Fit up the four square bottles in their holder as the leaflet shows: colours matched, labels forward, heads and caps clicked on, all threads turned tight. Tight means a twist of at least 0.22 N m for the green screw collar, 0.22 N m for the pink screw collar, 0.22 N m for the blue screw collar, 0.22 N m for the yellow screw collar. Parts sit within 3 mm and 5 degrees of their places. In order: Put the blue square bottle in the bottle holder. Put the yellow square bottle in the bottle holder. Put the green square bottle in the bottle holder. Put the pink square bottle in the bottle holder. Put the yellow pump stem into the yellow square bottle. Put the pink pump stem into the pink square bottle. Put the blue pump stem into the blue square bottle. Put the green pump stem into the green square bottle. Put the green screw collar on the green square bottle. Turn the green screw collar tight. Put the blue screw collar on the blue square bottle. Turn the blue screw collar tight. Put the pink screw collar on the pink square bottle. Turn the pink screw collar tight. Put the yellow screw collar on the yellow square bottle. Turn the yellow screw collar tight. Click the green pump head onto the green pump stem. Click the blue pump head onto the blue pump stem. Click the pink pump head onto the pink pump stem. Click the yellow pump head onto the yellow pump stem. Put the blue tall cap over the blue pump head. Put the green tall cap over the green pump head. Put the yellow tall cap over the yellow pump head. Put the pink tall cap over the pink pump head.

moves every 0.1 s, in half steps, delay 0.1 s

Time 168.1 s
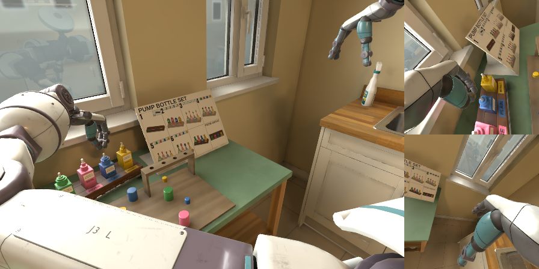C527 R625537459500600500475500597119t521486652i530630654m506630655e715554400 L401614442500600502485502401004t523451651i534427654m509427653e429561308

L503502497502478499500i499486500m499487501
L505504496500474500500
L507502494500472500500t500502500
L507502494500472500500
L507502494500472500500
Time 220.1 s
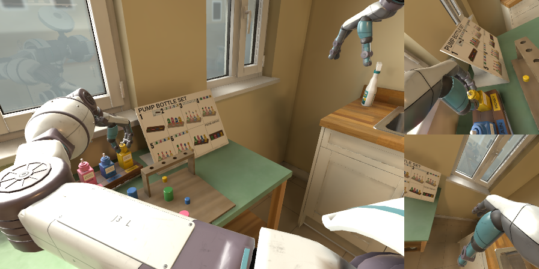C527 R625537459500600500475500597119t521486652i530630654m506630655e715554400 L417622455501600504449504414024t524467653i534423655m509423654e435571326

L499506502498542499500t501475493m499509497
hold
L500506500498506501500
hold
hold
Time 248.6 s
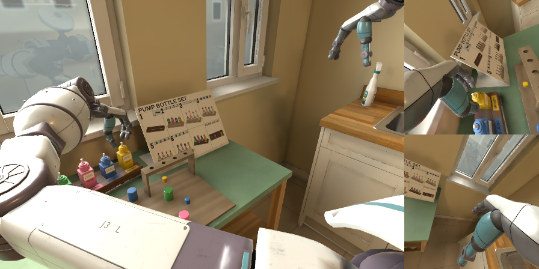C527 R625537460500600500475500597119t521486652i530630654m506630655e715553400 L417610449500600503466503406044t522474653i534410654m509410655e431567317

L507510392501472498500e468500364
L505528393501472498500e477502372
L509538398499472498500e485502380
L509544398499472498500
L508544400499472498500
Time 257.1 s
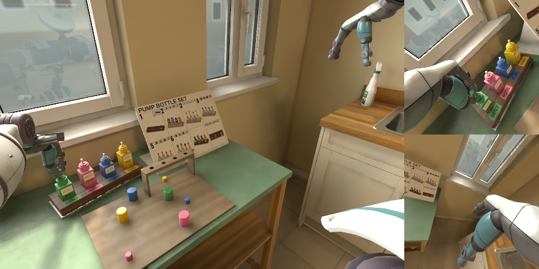C527 R625537459500600500475500597119t521486652i530630654m506630655e715554401 L377618408497600504535505406003t521455653i535423656m509439653e424569273

Lt500501500m500498500
Li500500499m500497501
L499498502t500503500i500497500m500495501
L500488500t500507499i499494499m500488501
L502468499500498500500t500510500i498491499m501481501
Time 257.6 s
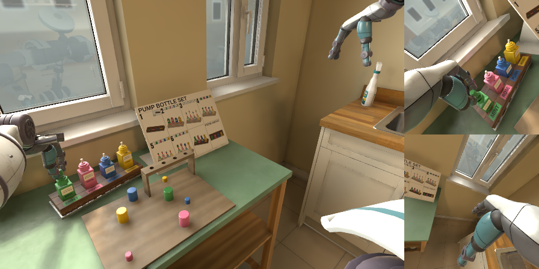C527 R625537459500600500475500597119t521486652i530630654m506630655e715554401 L377618408497600504534505406010t521458653i535420655m509435653e424569273

L510452499500496500500t500511500i499491499m500483501
L542454501500498500500m500488501
L577468499i500498500
L605488498500502500500i500501500
L622504497i500503500
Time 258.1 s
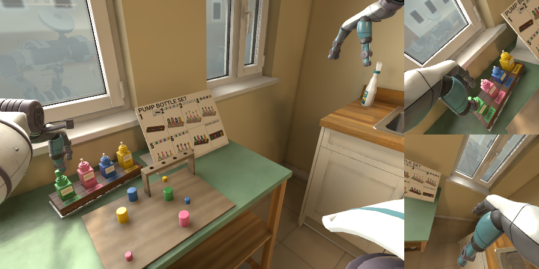C527 R625537459500600500475500597119t521486652i530630654m506630655e715554401 L388609408496600504536505407037t521469653i534411654m509414654e424568271

L631514499
L631520499499502498500
L632522498
Re499500498 L633524500499502498500e500496500
L633524500499504498500e498496507
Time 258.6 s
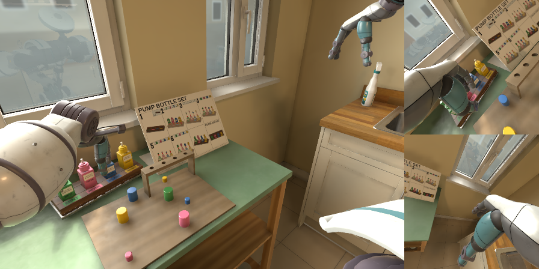C527 R625537459500600500475500597119t521486652i530630654m506630655e715554401 L422613407496600505535506406036t521470653i534413654m509414654e425569265

L633524500e496498516
L634526498499502498500e499504525
L632524498e497500534
L628530498499502498500e499502540
L624536499
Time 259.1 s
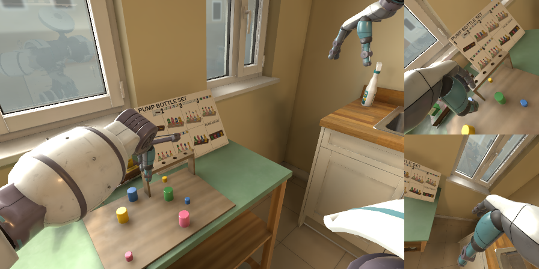C527 R625537459500600500475500597119t521486652i530630654m506630655e714555401 L456619407497600505533506406036t521470653i534413654m509414654e424568270

L616548499499502498500
L604560500
L581572500500502500500
L556576499500502500500
L529566498
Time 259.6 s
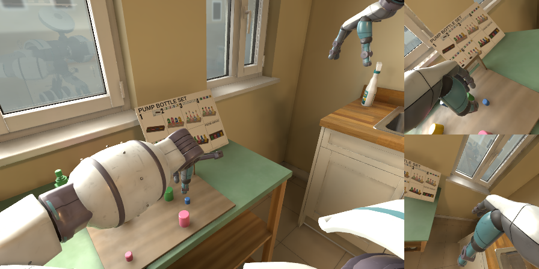C527 R625537459500600500475500597119t521486652i530630654m506630655e714555401 L482634407497600506532507406036t521470653i534413654m509414654e424572284

L510550499
L502526499
hold
hold
hold
L498516501500502500500t500499500m500502500e501494502
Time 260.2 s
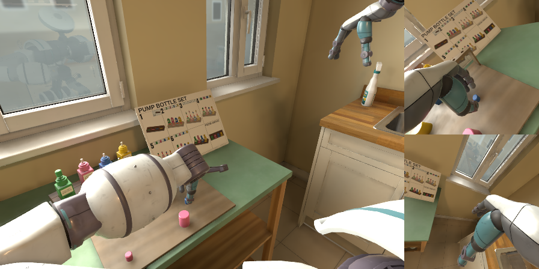C527 R625537459500600500475500597119t521486652i530630654m506630655e714555401 L485643407497600506532506405036t521470653i534413654m509414654e425576287

L498530501t500496500i500503500m500505500
L498534499
L499530498t500496500i500503500m500505500
L500518500t500497500i500503500m500505500
Lt500497500i500503500m500505500
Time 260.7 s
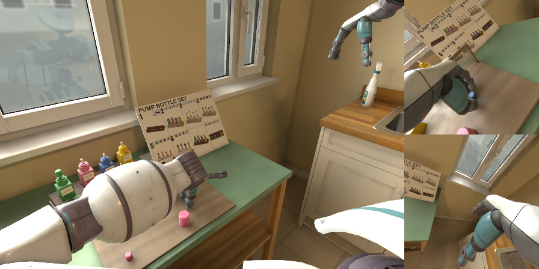C527 R625537459500600500475500597119t521486652i530630654m506630655e714555401 L485649407497600506531506405028t521466653i534416654m509419654e425576287

Li500503500m500505500
Lt501496500i500503500m500505500
L498506501500500500500i500503500m500505500
Lt501495500i500503500m500505500
Lt501495500i500503501m500505500
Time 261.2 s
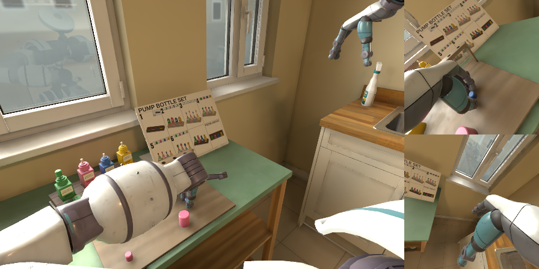C527 R625537459500600500475500597119t521486652i530630654m506630655e714555401 L485649407497600505531506405019t521464653i534421654m509427655e425576287

Lt501495500i500503501m500505500
Lt500494500i500505500m500505500
Lt500493500i500507500m500504500
Lt500493500i500506500
L497506503t501493498i499502499m500502499
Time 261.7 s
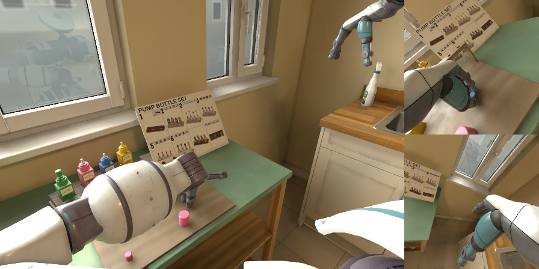C527 R625537459500600500475500597119t521486652i530630654m506630655e714555401 L485649407498600505531506405010t521461654i534427655m509434655e425576287

L497504503t502486495i498505497m500504497
L499496502t503480493i498508496m499507496
L499480502t503481493i498511496
L498462501t503483494i497514495
L492436502i497515495
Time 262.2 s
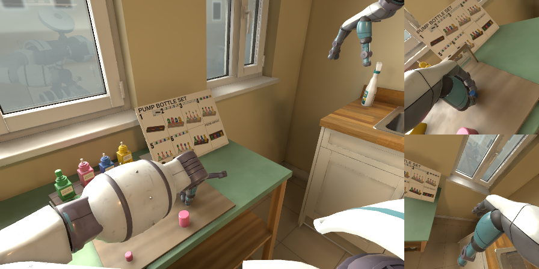C527 R624537459500600500475500597119t521486652i530630654m506630655e714555401 L485647407497600505531506405002t520455652i535425655m508440652e425576287

L481416507m500501500
L464408514
L448412521500498500500
L431424528e498474486
L418438533500498500500
